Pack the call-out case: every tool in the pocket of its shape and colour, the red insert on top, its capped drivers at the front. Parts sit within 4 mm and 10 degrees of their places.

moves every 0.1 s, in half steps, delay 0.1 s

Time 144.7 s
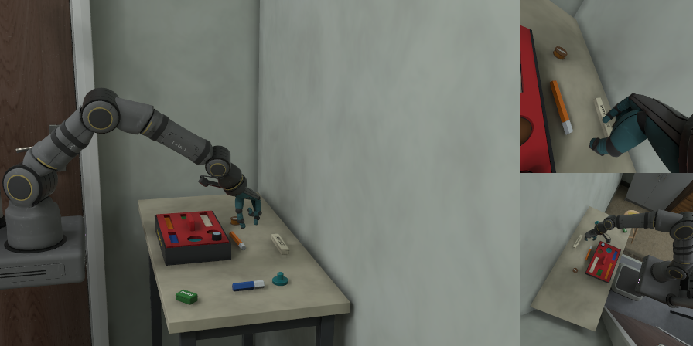C515 R496646669506600493573501568020t513517604i512562606m505537561e409564633

R586520535507560504500
R578524533508554502500
R565528527508548502500
R546530520506534500500
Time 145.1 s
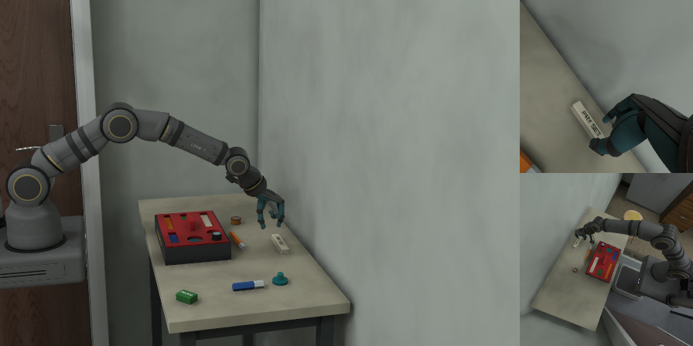C515 R512650676500600498594501535020t513517604i512562606m505537562e416574648

R529530514502522499500
R515522506501512498500
hold
hold
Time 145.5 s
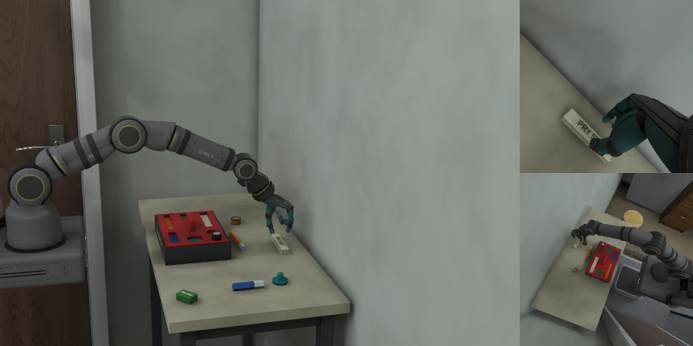C515 R517655678500600500598501522020t513517604i512562606m505537562e419583654

hold
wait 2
R500512500
R501524498
R499534498
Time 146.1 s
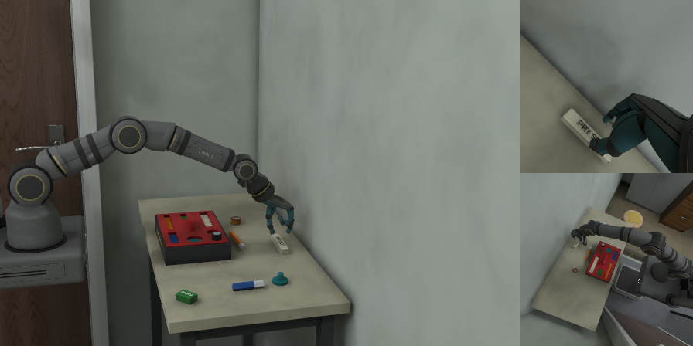C515 R517655678500600500598500521020t513517604i512562606m505537562e419583655

R501534498
R498530499
R500522500
hold
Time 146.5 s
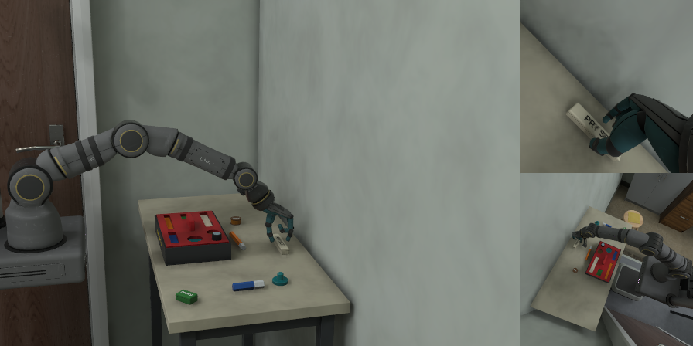C515 R517661678500600500598500521020t513517604i512562606m505537562e421586655

hold
hold
hold
Rt500505500i500494500
hold
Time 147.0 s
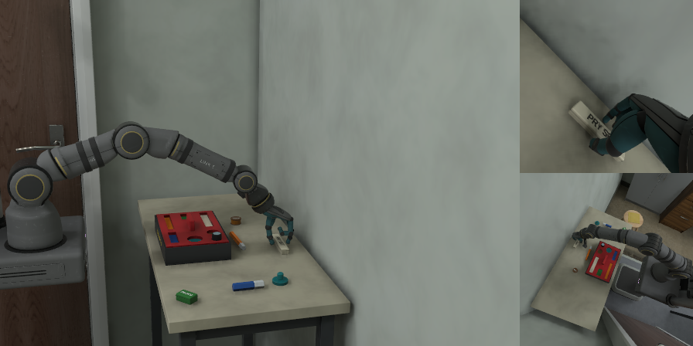C515 R517663678500600500598500521019t513517604i512562606m505537562e421587655

Ri500494500
Rt500504500i501493500
Rt500504500i501493500
Rt500504500i501493500
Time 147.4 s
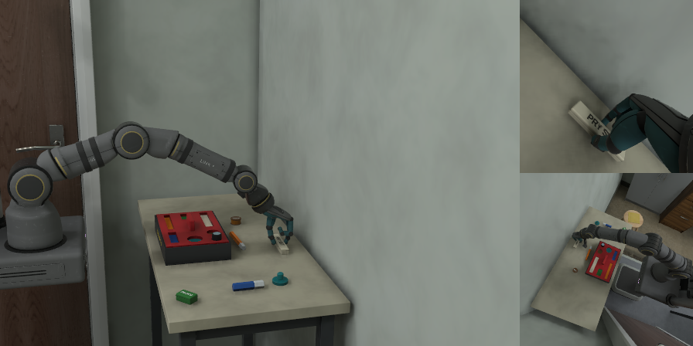C515 R517663678500600500598500521011t513522605i513555606m505537562e421587655

Rt500503499i500496498
Rt501507498i501492497m500500498
Rt501511497i502489496m500500497
hold
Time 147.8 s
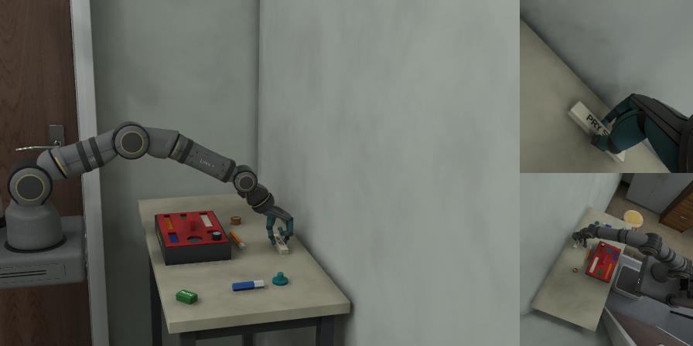C515 R517663678500600500598500521010t513522605i513553605m505537561e421587655

R496490499502498501500t500512497i501489497m500500497
R491470502t501512497m500500497
R473450507
R448436517
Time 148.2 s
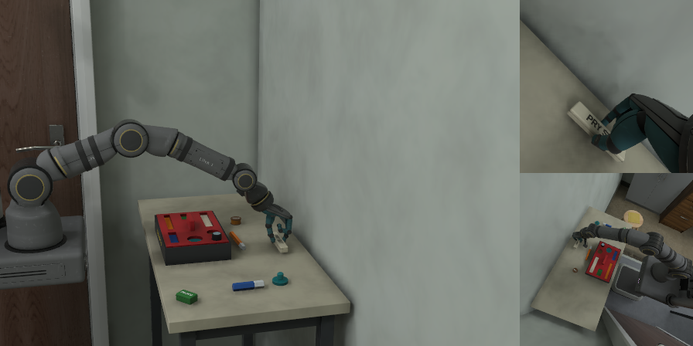C515 R516660679500600500598500522009t513523604i513553606m505537558e420585654

R420436529502500501500m500500498
R398442535
R384454540504498501500
R377464542m500500498
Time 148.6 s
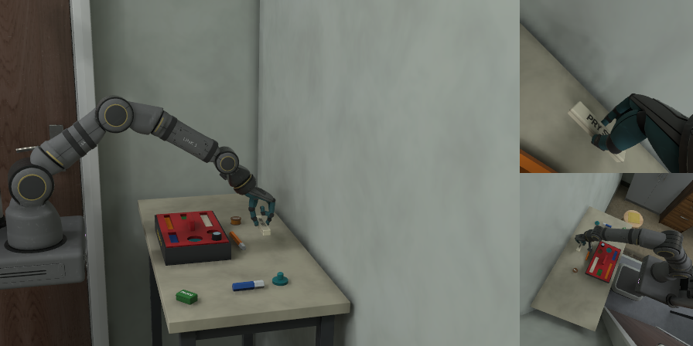C515 R502650684500600501597500522009t513523604i513553606m505537556e411570656

R375474544503498503500
R374480546503498503500
R381490543503498503500m500501498
R391498538
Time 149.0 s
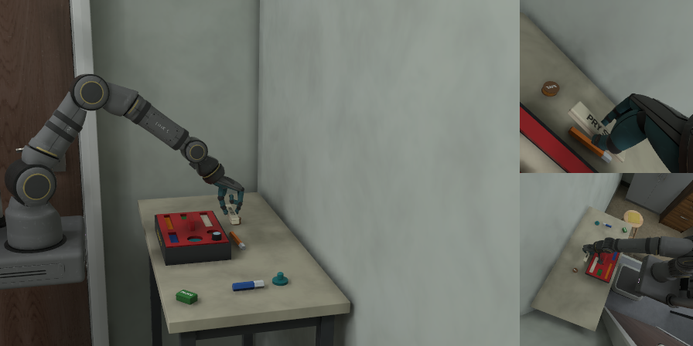C515 R480645692500600504597499524009t513523604i513553606m505537554e395557659

R413508531501498502500
R439514521
R466514512501500502500
R484510504
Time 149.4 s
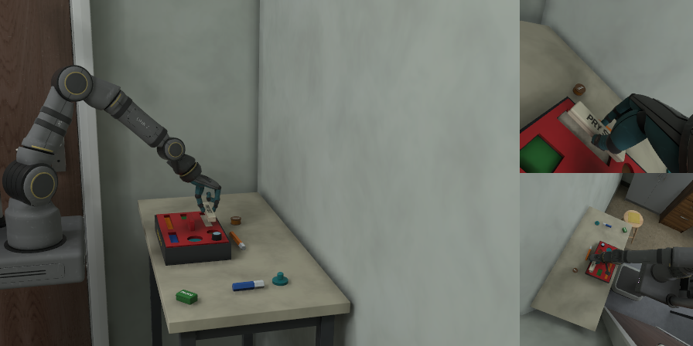C515 R465647697499600505597500525010t513523604i513553606m505538552e384552661

R496504501
hold
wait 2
R502504499501500498500
R504510501501500496500
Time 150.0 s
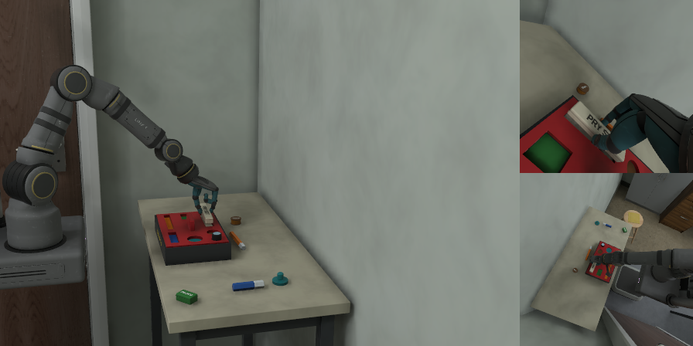C515 R464648698499600505597500524010t513523604i513553606m505538552e384552662

R502514501
R502514499
hold
R503506497
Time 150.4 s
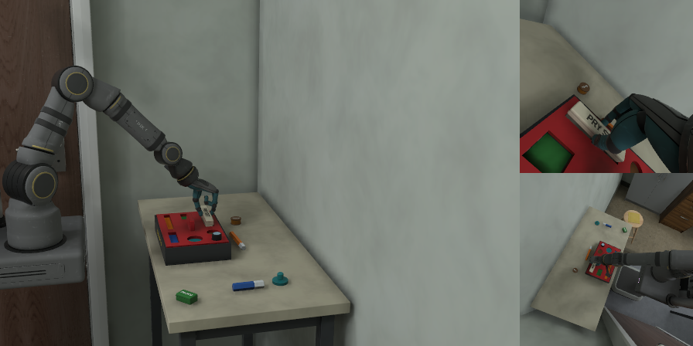C515 R465650698500600505597498524010t513523604i513553606m505538552e384553663

R501504498498498499500
R501506498496498499500
R500504500492500498500
R499502502492500498500
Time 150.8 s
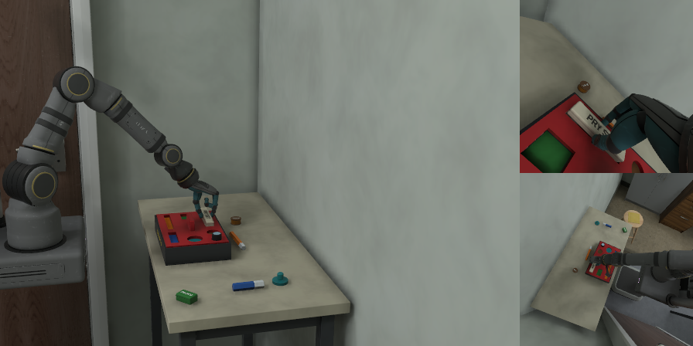C515 R465651698501600504597498525010t513523604i513553606m505538552e385554663

R499500502494500498500
R500500500496500499500
hold
hold
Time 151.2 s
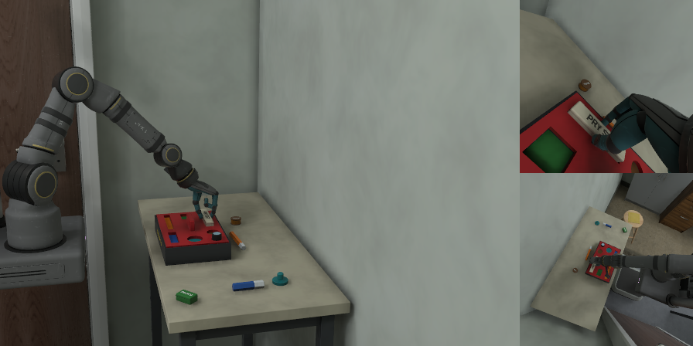C515 R465651698502600501597498525010t513523604i513553606m505538552e383555666

hold
Rt501509498i501492498
R502500499t500503499i500497499
Rt500499500i500501500
R501498498t500498500i500501500
R501496498t500498500i500502500
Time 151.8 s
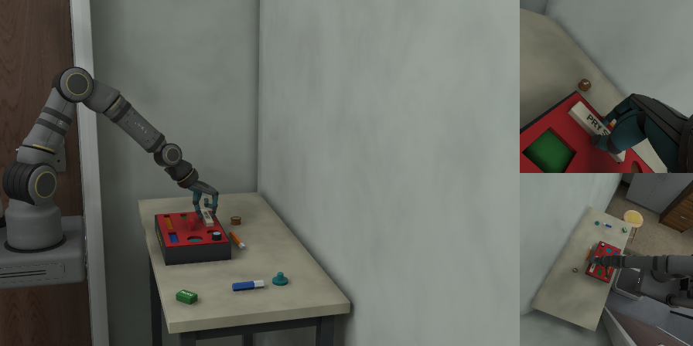C515 R465652698502600500597498525011t513522604i513554606m505538552e383555667

R501492498t500498500i500502500
R501482498t500496500i500506500m500500501
R500470500t500497500i500505500m500497503
R500466500t500499500m500500505
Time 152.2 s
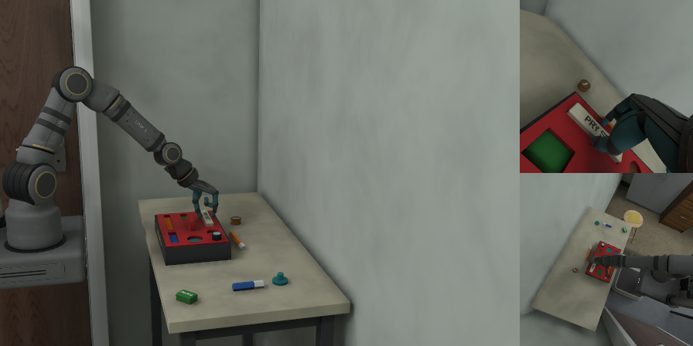C515 R465650698502600500597498525015t513520604i513557606m505538553e383554666

R500470500i500501499m500500505
R501482498m500500505
Rm500499505
hold
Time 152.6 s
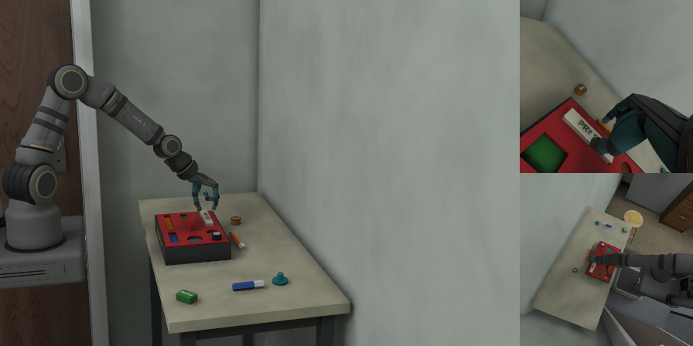C515 R465645698502600500597498525017t513519604i513560605m505537558e381553664

Rm500500502
Rm500500501
hold
hold
hold
R502500499
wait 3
